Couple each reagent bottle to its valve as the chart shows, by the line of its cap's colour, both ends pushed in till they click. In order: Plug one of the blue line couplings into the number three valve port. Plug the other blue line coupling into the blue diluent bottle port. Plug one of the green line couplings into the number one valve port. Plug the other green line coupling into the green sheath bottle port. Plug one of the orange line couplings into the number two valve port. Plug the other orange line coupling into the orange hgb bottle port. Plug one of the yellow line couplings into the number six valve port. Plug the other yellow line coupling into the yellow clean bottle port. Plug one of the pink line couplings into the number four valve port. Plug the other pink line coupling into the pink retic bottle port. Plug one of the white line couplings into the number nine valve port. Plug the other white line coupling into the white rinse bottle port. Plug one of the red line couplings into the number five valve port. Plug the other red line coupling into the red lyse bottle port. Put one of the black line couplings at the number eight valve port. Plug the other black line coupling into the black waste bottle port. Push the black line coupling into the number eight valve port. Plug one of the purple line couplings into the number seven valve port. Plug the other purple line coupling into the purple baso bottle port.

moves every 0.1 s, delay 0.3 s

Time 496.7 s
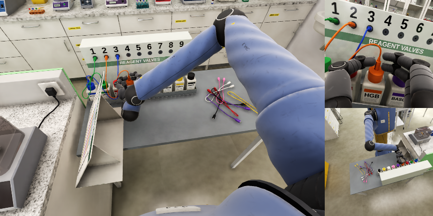C550 R456637421486500599598487514012t500482658i515517660m485516660e560560387

Ri500495500
Ri500495500
Rt500504499i500498499m500496499
Rt500512495i500494496m500491496
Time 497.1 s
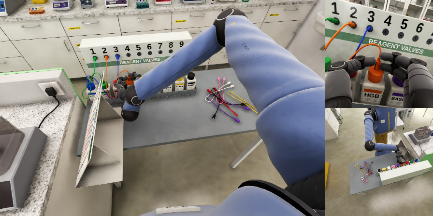C550 R456637421486500599598487514009t500481659i515511660m485513660e560560387

Rt500518490i500489492m500486492
Rt500515492i500490494m500487493
hold
Rt500514492i500490495
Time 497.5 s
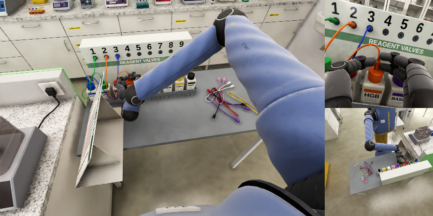C550 R456637421486500599598487514004t500483658i515508659m485512660e560560387

Ri500490494m500486493
Rt500515491i500489494
Rt500516490m500485492
hold
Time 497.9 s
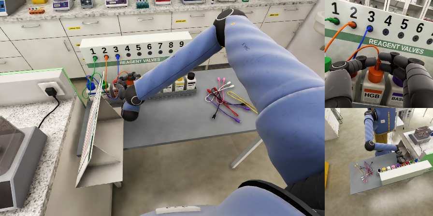C550 R456637421486500599598487514003t500484658i515508659m485512660e560560387

Rt500517490i500488493m500484492
hold
Rt500518489i500487492m500483491
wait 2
R499500498
R500501498500500500500
R500502498499500501500
R500504499
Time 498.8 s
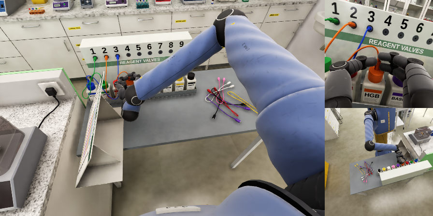C550 R456637421486500599598487514002t500484659i515507659m485512661e560560387

R500505500496500499500
R499505500493500499500
R500506499498500500500
R500507498505499500500
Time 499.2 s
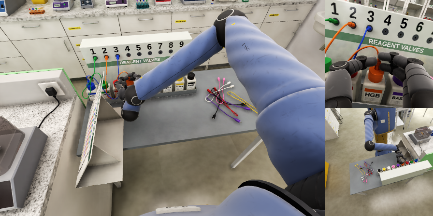C550 R456638422486501599598488514002t500485659i515507659m485512661e562561388

R499508497509499500500
R500509496508500501500
R500508498503500500500
R500508499498500499500
